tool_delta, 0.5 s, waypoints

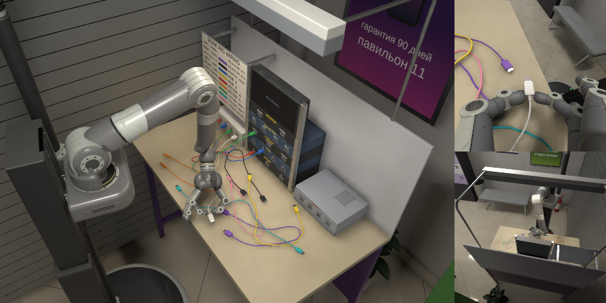R -75 1297 1010, 5 70 -71, -97 -13 -19, 13, tips 0 -20 158, 30 95 176, 0 16 160, -30 97 175. Camera 1338, 0 69 73, 100 0 0

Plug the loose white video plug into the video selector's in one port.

R515504484524509477487t500508496i500500500m500487493r500498500
